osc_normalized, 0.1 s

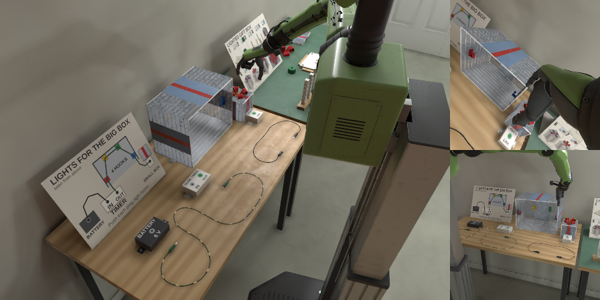R 405 -606 298, 10 4 -99, 99 1 10, 53, tips 15 1 124, 15 93 124, 6 44 74, -10 40 66. Base. Camera 125 718 1133, 20 -70 -68, -96 -28 -1

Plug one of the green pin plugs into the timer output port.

[-0.004, 0.118, -0.079, 0.028, -0.078, -0.008, 0.27, -0.001, 0.032, -0.050, 0.002, -0.035, -0.047, 0.000, 0.000, 0.000, 0.000, 0.000, 0.000, 0.000, 0.000, 0.000]
